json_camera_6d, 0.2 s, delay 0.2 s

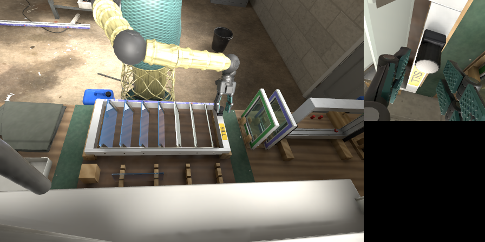R 215 -67 990, -8 92 38, 99 2 17, 50. Base. Camera 1648, 15 -56 -82
{"arm": {"position": [0.215, -0.067, 0.990], "rotation": [-0.148, -0.386, 0.911, 0.986, 0.017, 0.168], "gripper": 0.050}, "base": [0.000, 0.000, 0.000]}

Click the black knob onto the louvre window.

{"arm": {"position": [0.221, -0.093, 0.959], "rotation": [-0.148, -0.386, 0.911, 0.986, 0.017, 0.168], "gripper": 0.050}, "base": [0.000, 0.000, 0.000]}
